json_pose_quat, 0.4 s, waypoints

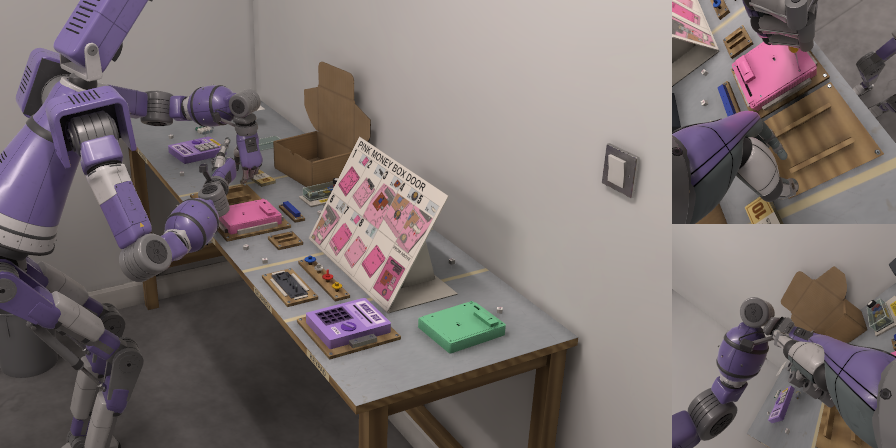R 414 11 163, -22 98 4, 97 21 8, 0, tips 66 95 80, 23 44 59, 5 42 51, -12 41 47. L 530 81 68, -5 57 -82, -8 82 57, 18, tips 15 -24 124, 15 -70 125, 7 -43 74, -10 -40 66. Base. Camera -324 -2287 1122, 40 81 -44, 90 -44 0
{"right": {"position": [0.414, 0.011, 0.163], "rotation": [0.542, -0.411, -0.560, -0.474], "gripper": 0.000, "thumb": [0.066, 0.095, 0.080], "index": [0.023, 0.044, 0.059], "middle": [0.005, 0.042, 0.051], "ring": [-0.012, 0.041, 0.047]}, "left": {"position": [0.530, 0.081, 0.068], "rotation": [0.012, 0.045, -0.953, -0.301], "gripper": 0.018, "thumb": [0.015, -0.024, 0.124], "index": [0.015, -0.070, 0.125], "middle": [0.007, -0.043, 0.074], "ring": [-0.010, -0.040, 0.066]}, "base": [0.000, 0.000, 0.000]}

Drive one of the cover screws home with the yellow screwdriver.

{"right": {"position": [0.414, 0.012, 0.159], "rotation": [0.543, -0.411, -0.558, -0.473], "thumb": [0.065, 0.095, 0.080], "index": [0.023, 0.048, 0.056], "middle": [0.005, 0.047, 0.052], "ring": [-0.013, 0.044, 0.047]}, "left": {"position": [0.531, 0.081, 0.068], "index": [0.015, -0.069, 0.125], "middle": [0.007, -0.043, 0.075]}}
